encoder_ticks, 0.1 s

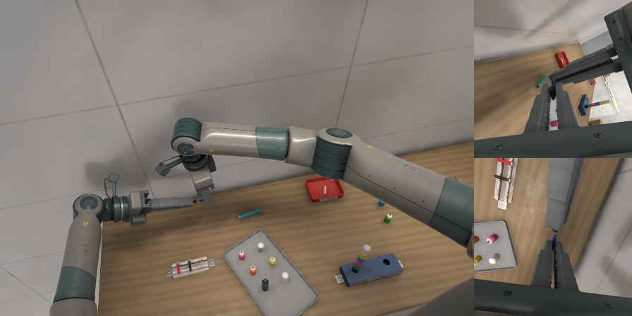R joints 74 -7 -73 60 -115 101 -22, 659 118 128, 0 -7 -100, 100 -9 1, 5. L joints 48 38 -46 67 -57 80 164, 663 175 137, -8 -93 -36, -37 -30 88, 11. Torso joints 733. Base. Camera 108 246 928, 61 -26 -75, -43 -90 -4
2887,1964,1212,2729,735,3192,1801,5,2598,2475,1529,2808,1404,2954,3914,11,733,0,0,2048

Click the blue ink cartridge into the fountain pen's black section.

2889,1959,1212,2723,736,3192,1801,0,2598,2475,1529,2809,1403,2954,3915,0,733,0,0,2048
